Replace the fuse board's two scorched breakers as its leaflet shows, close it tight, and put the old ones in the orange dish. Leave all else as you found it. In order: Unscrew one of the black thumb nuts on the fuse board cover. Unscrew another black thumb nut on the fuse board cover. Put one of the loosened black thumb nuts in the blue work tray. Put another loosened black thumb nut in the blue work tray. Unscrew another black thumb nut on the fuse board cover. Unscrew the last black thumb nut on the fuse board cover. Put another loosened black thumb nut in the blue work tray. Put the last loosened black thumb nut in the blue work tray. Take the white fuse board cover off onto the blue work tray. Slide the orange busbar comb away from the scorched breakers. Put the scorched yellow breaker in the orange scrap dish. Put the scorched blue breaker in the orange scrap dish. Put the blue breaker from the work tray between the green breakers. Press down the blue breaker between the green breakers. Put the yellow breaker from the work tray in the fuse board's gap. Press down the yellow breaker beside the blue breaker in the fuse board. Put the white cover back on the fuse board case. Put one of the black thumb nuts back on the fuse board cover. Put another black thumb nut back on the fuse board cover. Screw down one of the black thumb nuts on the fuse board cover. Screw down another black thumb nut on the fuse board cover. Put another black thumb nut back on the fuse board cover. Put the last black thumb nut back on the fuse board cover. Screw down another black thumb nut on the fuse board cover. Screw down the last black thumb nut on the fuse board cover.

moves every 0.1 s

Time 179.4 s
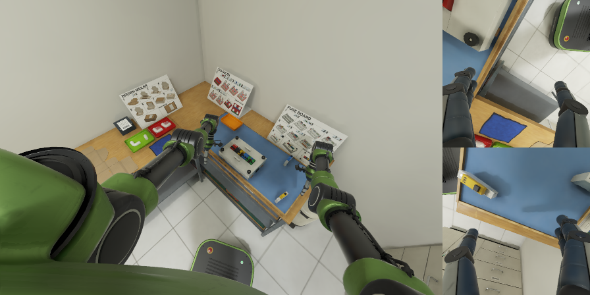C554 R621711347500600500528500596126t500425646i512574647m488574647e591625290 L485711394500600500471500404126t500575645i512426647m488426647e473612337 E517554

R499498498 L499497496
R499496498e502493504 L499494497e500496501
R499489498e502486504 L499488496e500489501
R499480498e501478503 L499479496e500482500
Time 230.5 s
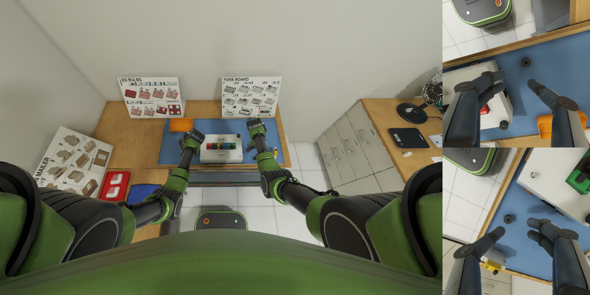C563 R556726361497600508447492584036t500473645i512526647m488526646e557643289 L457725358501600499409501541036t500527646i512474647m488474647e455650269 E500563

R480497502502565502500 L525497504501571500500
R480497501500566501500 L524497505502570500500
R480498500497566502500 L523497506502565499500
R480498499496567502500 L520497506502557499500
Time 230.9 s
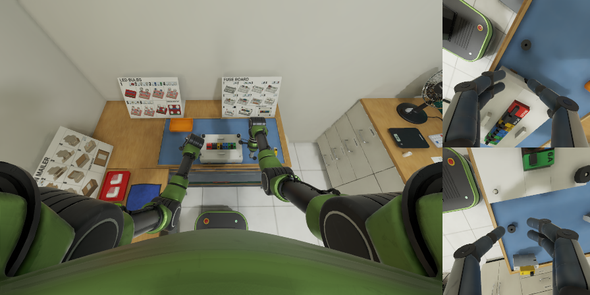C563 R550725362502599511514489598036t500473645i512526647m488526646e558642291 L465725360500600498461502592036t500527646i512474647m488474647e454651262 E500563

R480499499495567503500 L513498505502540499500
R480499499496567504500
R480498498497567505500 L503499501
R480498499498567505500
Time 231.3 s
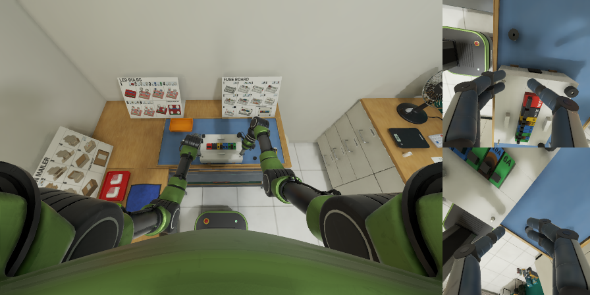C563 R544725362505600504576494565036t500473645i512526647m488526646e559644288 L468724361500600499494501600036t500527646i512474647m488474647e453652260 E500563

R480498499499567504500
R480498500500567504500
R480499500501567503500
R480499500501567503500
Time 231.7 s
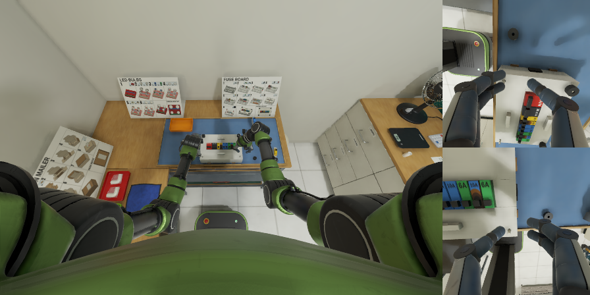C563 R538725362503600499600497500036t500473645i512526647m488526646e559648278 L468724361500600500495500600036t500527646i512474647m488474647e453652260 E500563

R480498500502567502500
R480498501502565502500
R481498501503560501500
R483498502503552501500
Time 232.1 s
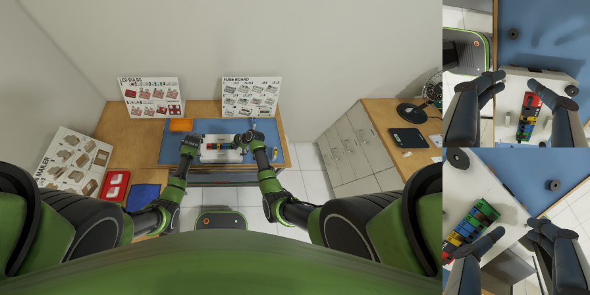C563 R532725362501600498576498435036t500473645i512526647m488526646e558650268 L468724362500600500495500600036t500527646i512474647m488474647e453652260 E500563

R487498501503536501500
hold
R497499500502509501500
hold
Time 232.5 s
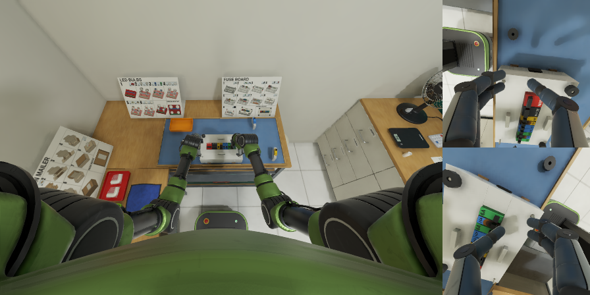C563 R529724363500600500553500415036t500473645i512526647m488526646e557651265 L468724362500600500495500600036t500527646i512474647m488474647e453652260 E500563

hold
hold
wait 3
L500499498
hold
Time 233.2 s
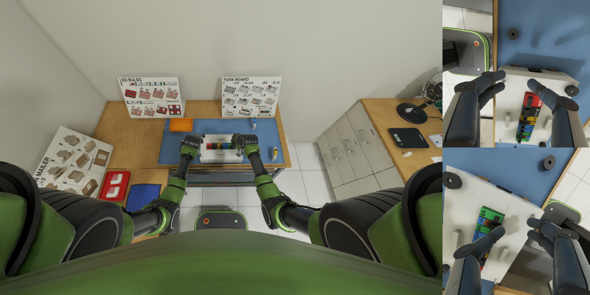C563 R529724363500600501552501414036t500473645i512526647m488526646e557651265 L468724361500600500495500600036t500527646i512474647m488474647e453652260 E500563

hold
hold
B501500500
B507499500
L500500499 B518497500
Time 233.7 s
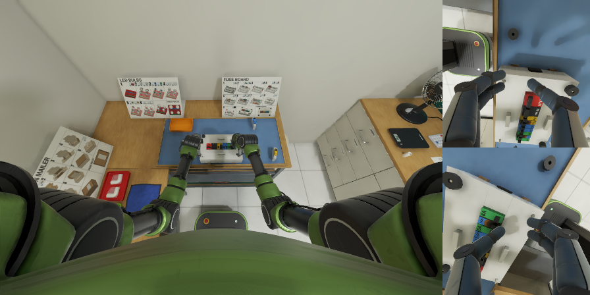C563 R529724363500600501552501414036t500473645i512526647m488526646e557651266 L468724362500600500495500600036t500527646i512474647m488474647e453652261 E500563

B530495500
B540493500
R501503505499500500500 B546492500
B547492500
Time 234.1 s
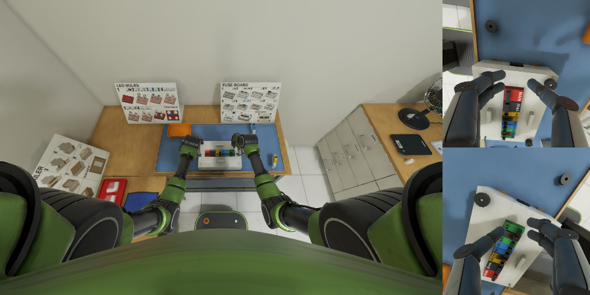C563 R529724364500600501552501414036t500473645i512526647m488526646e557651266 L468724362500600500495500600036t500527646i512474647m488474647e453652261 E500563

R500500500 B543493500
B535495500
B524496500
B512498500
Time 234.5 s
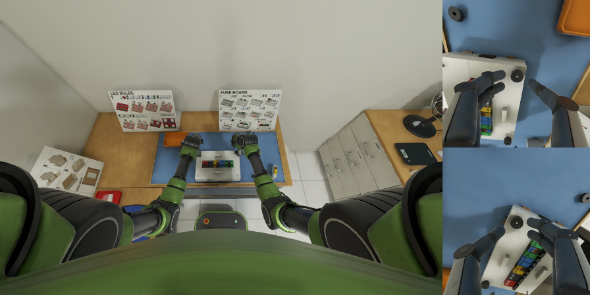C563 R529725361500600500552500414036t500473645i512526647m488526646e557651261 L468725359500600499495501600036t500527646i512474647m488474647e453652257 E500563

hold
hold
hold
hold
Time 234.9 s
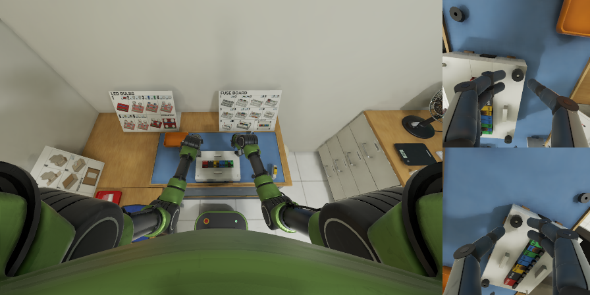C563 R529724363500600501552501414036t500473645i512526647m488526646e557651266 L468724361500600500495500600036t500527646i512474647m488474647e453652261 E500563

hold
hold
hold
hold
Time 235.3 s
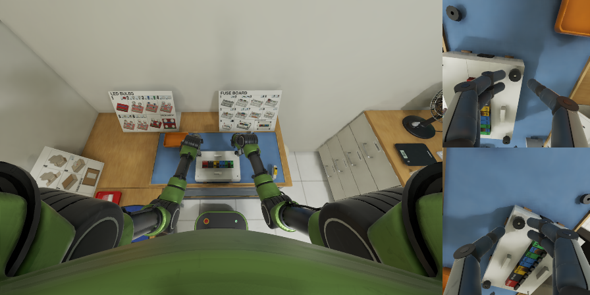C563 R529725363500600500552500414036t500473645i512526647m488526646e557651264 L468725361500600500495500600036t500527646i512474647m488474647e453652259 E500563

hold
L500499497
R500502498 L500502499
R501509498 L500509499
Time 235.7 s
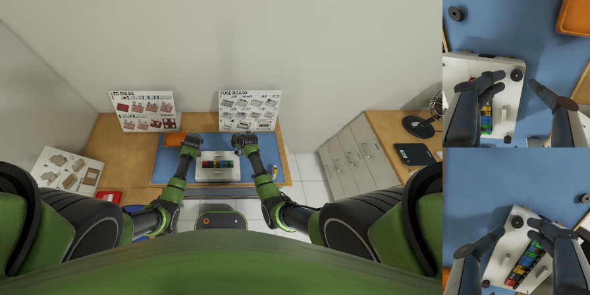C563 R529725363500600500552500414036t500473645i512526647m488526646e557651265 L468724361500600500495500600036t500527646i512474647m488474647e453652260 E500563

R501515497 L500516500
R501517497 L500518499
R500515497 L500515499
R500511498 L500510498
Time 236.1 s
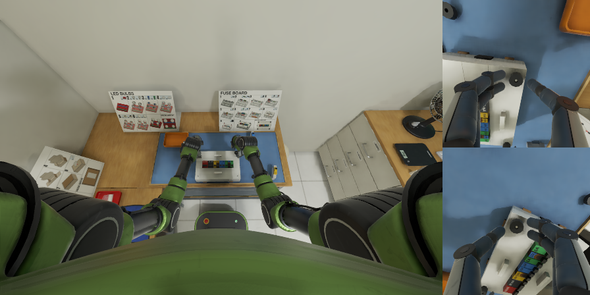C563 R529729362500600500552500414036t500473645i512526647m488526646e557651265 L468729361500600500495500600036t500527646i512474647m488474647e453652261 E500563

R500507498 L500506499
R500503499500500500500 L500503499
hold
hold
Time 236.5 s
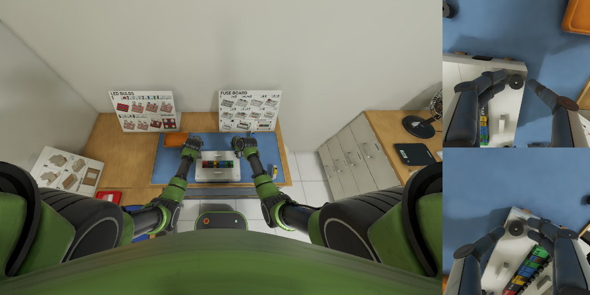C563 R529731362500600500552500414036t500473645i512526647m488526646e557651266 L468731361500600500495500600036t500527646i512474647m488474647e453652262 E500563

R500500499t500506500i500494500m500495500 Lt500494500i500506500m500507500
Rt500507500i500495500 Lt500496499i500502499m500502499
Rt500514496i500489497m500490498 Lt500486496i500511497m500512497
Rt500504500i500496500m500497500 Lt500496500i500505500m500505500
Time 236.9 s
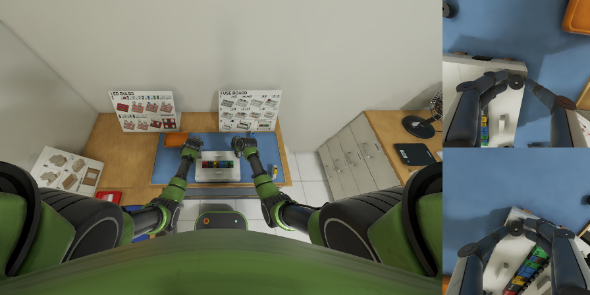C563 R529731362500600500552500414023t500480645i512520646m488520646e557651266 L468731361500600500495500600025t500521644i512479646m488479646e453652262 E500563

Rt500499501i500496501m500497501 Lt500500501
Rt500498501i500503501m500498501 Lt500504501i500502501m500502501
Rt500503499i500498499m500499500 Lt500488495i500508497m500509496
Rt500520492i500486495m500487495 Lt500471485i500521490m500522490
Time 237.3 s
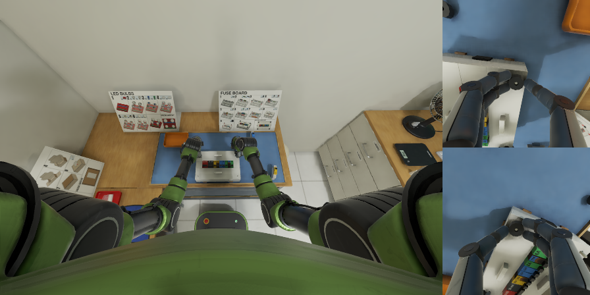C563 R529731362500600500552500414021t500480645i512518646m488517646e557651266 L468731361500600500495500600018t500520645i512485646m488484646e453652261 E500563

Rt500531484i500476490m500478490 Lt500461476i500528485m500529484
Rt500535478i500472486m500475487 Lt500464478i500525487m500528486
R501499498500495500500t500531482i500474488m500479490 L500498498500495500500t500466480i500524488
R501498497500479500500t500529484i500475488m500480491 L500498497500479500500t500467481
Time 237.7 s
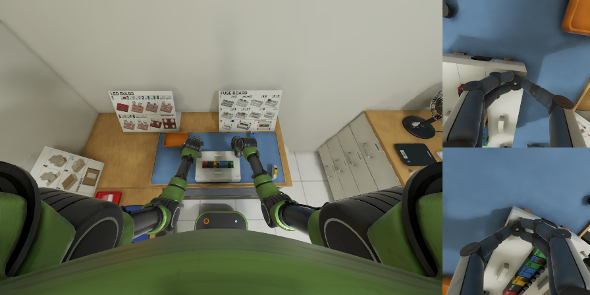C563 R529731362500600500553500415013t500484643i512516646m488513645e557651265 L468732361500600499494501600013t500516643i512488644m488485645e454651261 E500563

R501497497500463500500t500528485m500481491 L500498497501462501500t500468481i500523489m500528486
R501498497500447500500t500528485i500476489m500482492 L500497497501447501500
R501498497500436501500t500527485 L500497497501436501500t500468482i500522490m500526487
R501498497500428501500t500527486 L500497498501429501500t500469482i500521490
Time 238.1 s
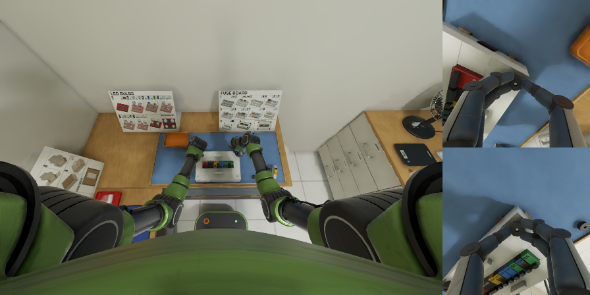C563 R529731361502600499585498447013t500484644i512516645m488512644e557650270 L468731360501600499450502586013t500517643i512488644m488485645e456651264 E500563

R501497498500425502500i500477490m500483493 L499497498501425501500
R501497498500424502500 L499498498501423502500t500470483i500520490
R501498498499423502500t500526487m500484493 L499498498500423502500m500525488
R501498498499423502500 L499497498500423502500
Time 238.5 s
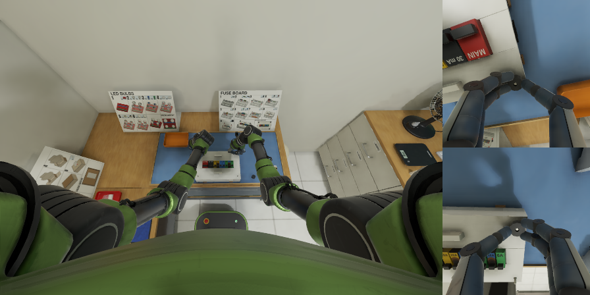C563 R529731361502600501597498524013t500484644i512516646m488513645e556645284 L468732360502600500403502524013t500516643i512488645m488485645e460647277 E500563

R500498498499423501500 L499497498499424502500
R500498498498423501500t500525488i500478490 L499498498499424502500t500471484
R500497498498423500500 L499498498499424501500
R500497498498423500500t500524488m500485493 L499498498499424501500
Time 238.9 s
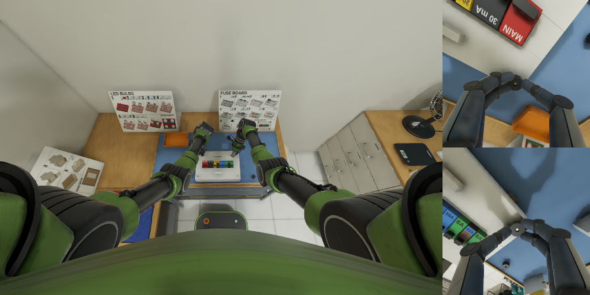C563 R529732361501600502548498587013t500484644i512516646m488513645e551637299 L468732360501600501416502445013t500516643i512488645m488485645e462640292 E500563

R500497498498424500500 L499498498499424501500
R500498498498423500500 L499498498499424500500
R499498498499423499500 L499498498499424500500
R499498498499423499500 L499498498499424499500
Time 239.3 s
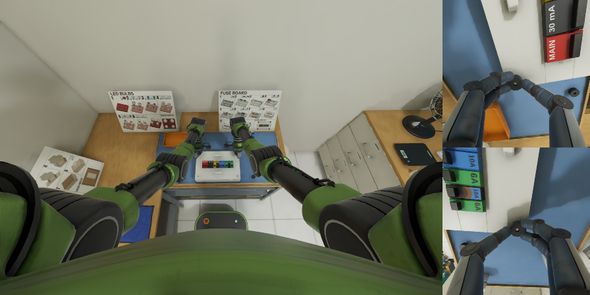C563 R529731361499600501470499595013t500484644i512516646m488513645e544631305 L468731360500600502482501402013t500516643i512488645m488485645e459635300 E500563

R499498497499423499500 L499498498499424499500
R499498497499423499500 L499498498499424499500
R499498497500423499500t500525488i500477490m500483493 L499498497500424499500
R499498497500423498500 L499498497500423499500
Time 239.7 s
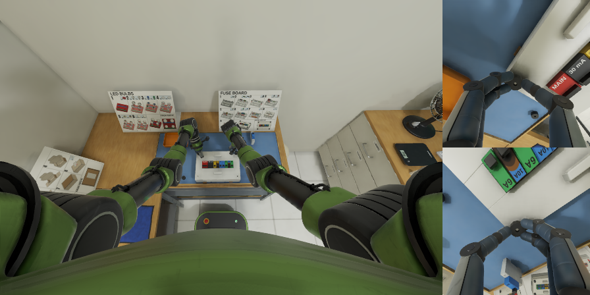C563 R529731361498600500410498544013t500484644i512516646m488513645e542637295 L468731360499600501559501419013t500516643i512487645m488485645e453639294 E500563

R499498497500423498500 L499498497500423499500
R499498497501423498500 L499498497500423499500
R499498496501423499500 L499498497501423499500
R499498496501423499500t500524488i500479490m500485493 L499498497501423499500
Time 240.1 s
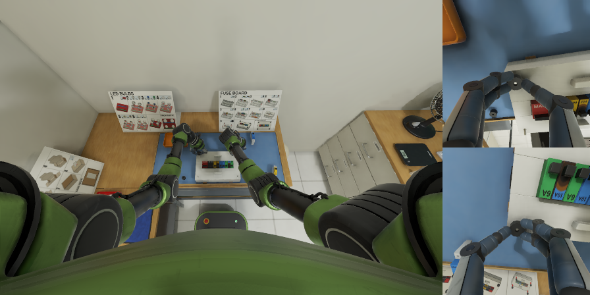C563 R529731361499600499406499465013t500484644i512515645m488513645e546645280 L468731360498600499599501488013t500516643i512488645m488485645e451646280 E500563

R500498496501422499500t500523489i500480491m500486494 L499499497502423499500t500473486i500520491m500524489
R500499496501425499500t500512496i500490497m500493498 L499499497502426499500t500486494i500510496m500512495
R500499497502429499500t500501500i500501500m500501500 L499499497502429499500t500500499i500500501m500500501
R500500497502438500500t500499500i500502500m500502500 L500499497502438499500t500501500i500498500m500498500
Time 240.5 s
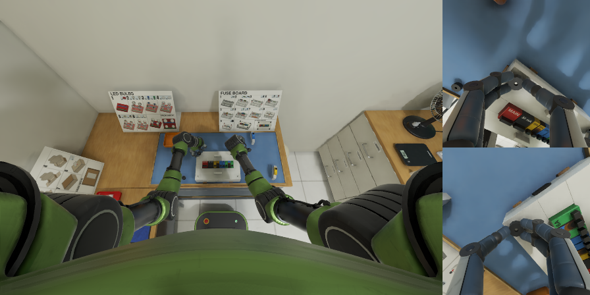C563 R529731361500600498460498408016t500481645i512515646m488513645e553650269 L468731360499600498578502562015t500519644i512488645m488486645e451650267 E500563

R501500498503457500500t500499499i500503500m500503500 L501500498503457499500t500501500i500497500m500497500
Rt500499499i500504500m500504500 Lt500501500i500496500m500495500
Rt500497500i500506501m500507501 Li500497500
Rt500496500m500507501 L499499501t500500499
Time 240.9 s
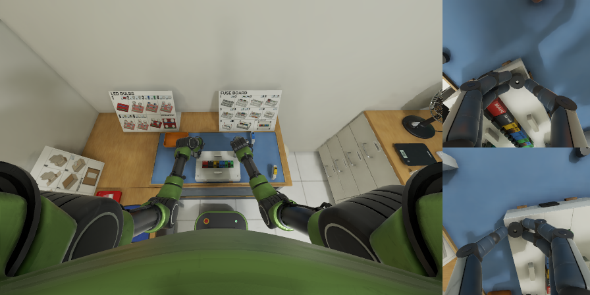C563 R529731362500600500496500400024t500478645i512519646m488517645e555651266 L468731361501600499550500586022t500522644i512483645m488481646e452651263 E500563

Rt500496500i500504500m500506501
Rt500499501m500504501
R500499499500505500500i500502500 L499499500500506501500
R500499500500522500500 L500498500500523501500t500500501i500496500m500498500
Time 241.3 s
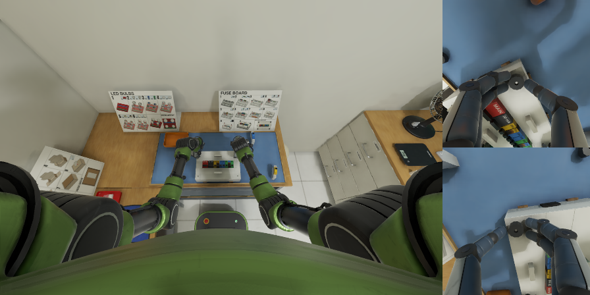C563 R530731362500600500496500400031t500475646i512523646m488523646e555651265 L468731361500600500551500586023t500522643i512483645m488480646e452651262 E500563

R500498500499541500500m500501500 L500498500500541501500t500501502i500495501m500497501
R500498501500557500500 L500498501500557501500t500501501m500497500
R501498502500567500500 L500499501500567500500
R501498501501573499500 L500498501500572499500
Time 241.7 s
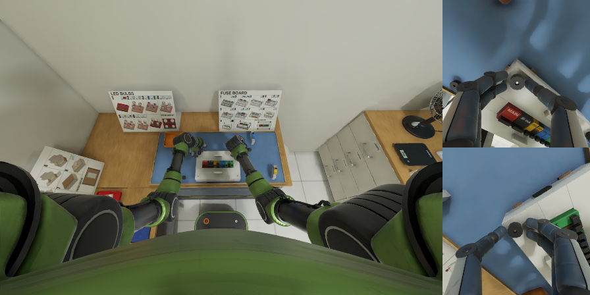C563 R529731362499600499448498414032t500475646i512524646m488524646e552649271 L468731361498600500586502551028t500523644i512478646m488477646e451650269 E500563

R501498501501575499500 L501498500500575498500
R501498500500576498500 L501498499499576498500t500501500i500499500
R501498499500576498500 L501498498499576499500
R501498498499576499500 L501498498498576499500t500501501
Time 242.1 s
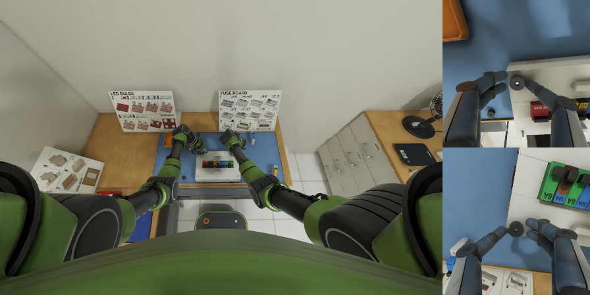C563 R529731362499600500402499478032t500475646i512524646m488524646e546644284 L468731361498600502596502473029t500523644i512477646m488477646e451645283 E500563

R501498498499576499500 L501498498498576500500t500501501m500499501
R501498498498576499500 L500497498498576500500
R502497498498576500500 L500497498498576501500t500501500i500499500
R501497497498577500500 L500497498498576501500
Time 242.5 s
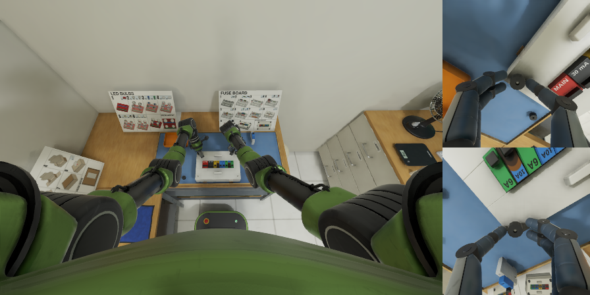C563 R529732362500600501417499555032t500475646i512524646m488524646e542635299 L468731361500600502547502412031t500524645i512477646m488476647e455638297 E500563

R501497496498577500500 L500497497498576501500
R501497496498577500500 L500498497498576502500
R500497496499576501500 L499498497499576502500
R500497497499576501500 L499498499499577502500
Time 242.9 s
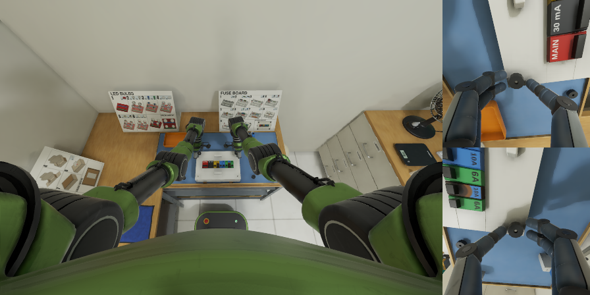C563 R529731362501600501484499599032t500475646i512524646m488524646e545630306 L468731360500600501468501405032t500525645i512476646m488476647e460635300 E500563

R500498497499576501500 L499498499499577502500
R500498498499577502500 L499498499499577502500
R499498498500577502500 L499498499500576502500
R499498498500577502500 L499499499500576501500
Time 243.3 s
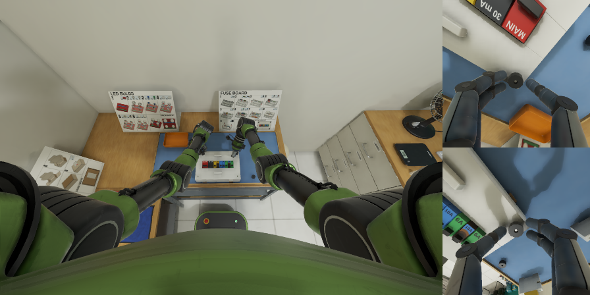C563 R529731362501600500561499579032t500475646i512524646m488524646e552637298 L468731361501600500409501459032t500525645i512476646m488476647e463641291 E500563

R499498498500576501500 L499499499500576501500
R499499499500576501500 L499499499500576501500
R499499499501576501500 L500498499501577501500
R499499500501577501500 L500499499501577501500
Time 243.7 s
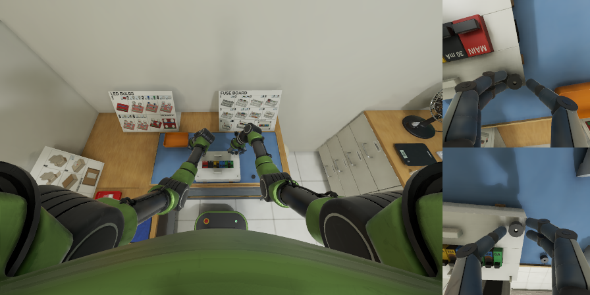C563 R529731362502600499599498511032t500475646i512524646m488524646e556646284 L468731361501600499407501538032t500525645i512476646m488476647e460647276 E500563

R499498500502576501500t500503499i500498500m500498500 L500499500502576501500t500498501i500502501m500503500
R499498500502572501500t500506499i500496500m500495500 L500499500502572500500t500496501i500504501m500505500
R498499501503567501500t500505500 L500499501502567499500t500495500i500505500m500505500
R498499501503558501500t500504500i500496500m500495500 L500499502502557499500t500494500i500506500m500505500
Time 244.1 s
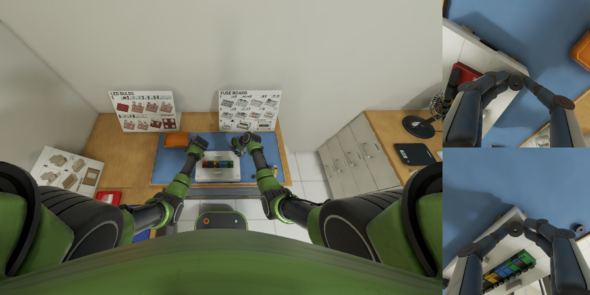C563 R529731362501600498578498437025t500479645i512521646m488520647e557650271 L468731361499600498461502592025t500522646i512479647m488480647e455651265 E500563

R498499502503539501500t500499500i500496500m500496500 L500499503503539499500t500493497i500506498m500505498
Rt500502499i500499500m500499500 L500499502t500482493i500513495m500513495
Rt500512496i500493498m500493498 L500499501502509500500
R500499500501503500500t500522491i500485494m500485494 L500498500i500510496m500514495
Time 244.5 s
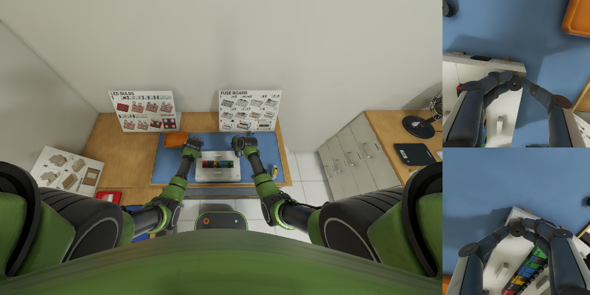C563 R529731363500600499553500415018t500482644i512518646m488517646e557651267 L468732362499600500494500600015t500516644i512485645m488482646e454651262 E500563

Rt500527486i500479491m500478490 Lt500489496i500508498m500512496
Rt500521490i500483493m500482492 Lt500490496
Rt500520491m500483493 Li500508497
R500498498500495500500t500519491i500484494 L500498499500495500500t500487495i500510496m500514495
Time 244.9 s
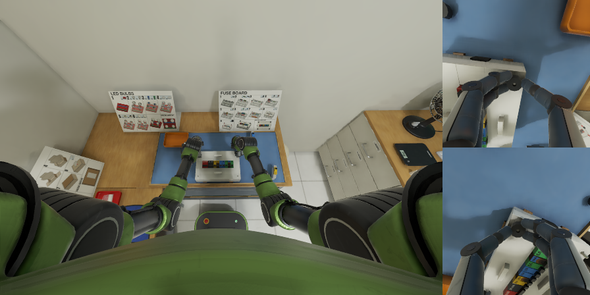C563 R529731363500600500552500415014t500485644i512516645m488516646e557651267 L468731361499600500494500600015t500516644i512485646m488482646e454651262 E500563

R501498498500479500500t500518492 L500498498500479500500t500486494i500511496m500515495
R500498498500463500500i500485495m500484494 L500497498500463500500
R500498497500447500500 L500497498501447500500t500491496i500506497m500511496
R500498497500436500500 L500497499501436500500t500490496i500505498
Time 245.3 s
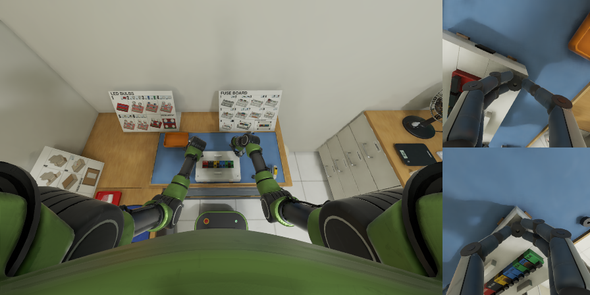C563 R529731362501600499580498440014t500484644i512516646m488515646e557650269 L468732361500600499457501590015t500517644i512486645m488483646e455651264 E500563

R500498498501428501500t500517493i500487495m500486495 L500497500502429501500t500489496m500511496
R500498498500425502500t500517493i500488495m500487495 L499497500502425502500t500486494i500507497m500513495
R501498498500423502500t500516493m500488495 L499497500501424502500t500484493i500509496m500514494
R501498498499423502500t500515494i500489496 L499497500501423502500
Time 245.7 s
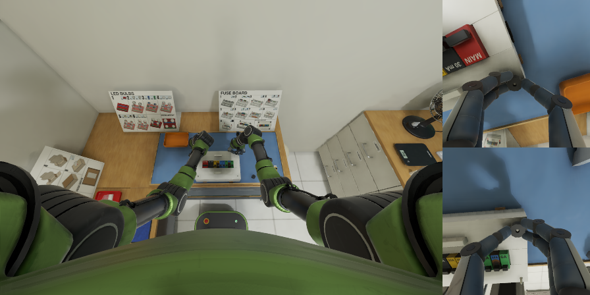C563 R529731362501600501599498515015t500484644i512516646m488515646e557646282 L468732361501600500406501534014t500516644i512486645m488483646e459648274 E500563

R501498498499423502500i500490496m500489496 L500497500500423501500m500515494
R501498499499423501500t500515494 L500496501500423501500i500511496m500516494
R501498499499423501500 L499496501500424501500t500483492i500512495m500517493
R501497499499423500500 L499496501499424501500
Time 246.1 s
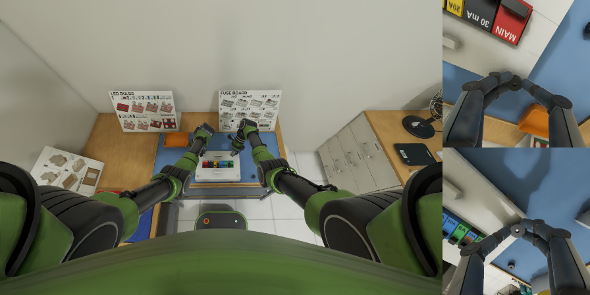C563 R529731362500600502557499582015t500484644i512516646m488515646e553639297 L468732361501600502411501455014t500516644i512486645m488483646e463642290 E500563

R501497499498423500500 L499496500499424501500
R501497499498424499500 L499496500499423500500
R501497499499423499500 L499496500499423500500
R501497499499423499500 L498496500499423500500
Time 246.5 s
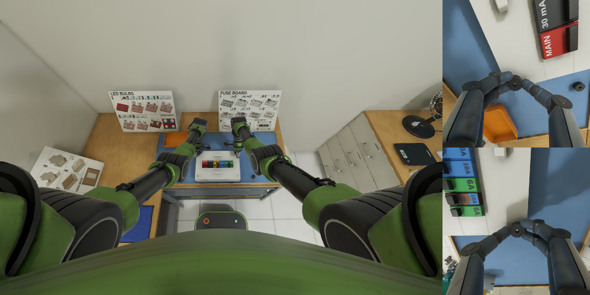C563 R529731362499600501479499598015t500483644i512516646m488515646e546631307 L468732360499600502472501404014t500516644i512486645m488483646e461635300 E500563

R501497499499423499500 L498496499499423499500
R500497499500423499500 L498496499500423499500
R500498499500423499500 L498497499500423499500t500481492i500513495m500517493
R500498499501423499500 L498497499500423499500
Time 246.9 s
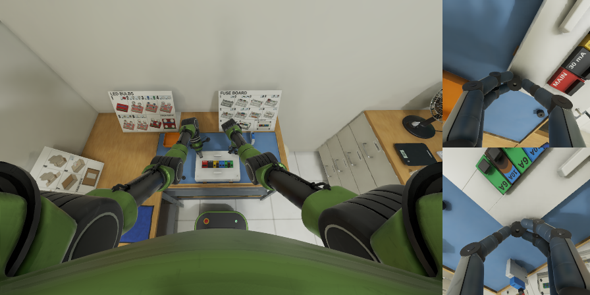C563 R529731362498600500415498552015t500484644i512516646m488515646e542635299 L468731360498600501550502414014t500516644i512487645m488484646e455637298 E500563

R501498499501423498500 L498497499500423498500
R500498499501423498500 L498497498500423498500t500481492i500512495
R500497499501423498500 L499497498501423498500t500482492i500511495m500515493
R500498498501424499500 L499497498501423499500t500483493i500510496m500514494
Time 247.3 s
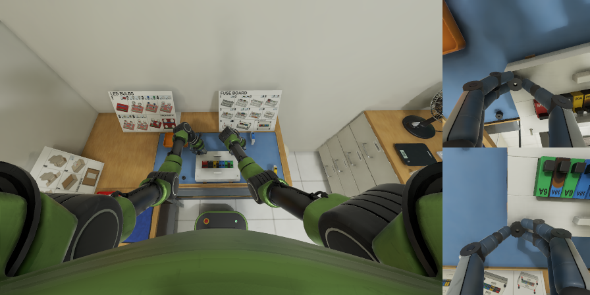C563 R529731362499600499404498473015t500484644i512516646m488515646e545643285 L468731361498600500597502477014t500517644i512487645m488484645e451644285 E500563

R500498498501424499500 L499497498501423499500t500484493i500509496
R500498498501423499500 L499497498502423499500t500485494i500508497m500513495
R500498498502425499500t500507497i500495498m500495498 L500497498502425499500t500492498i500504499m500506498
R500498498502429500500t500499500i500501500m500501500 L500497498503429499500t500499500i500499500m500499500
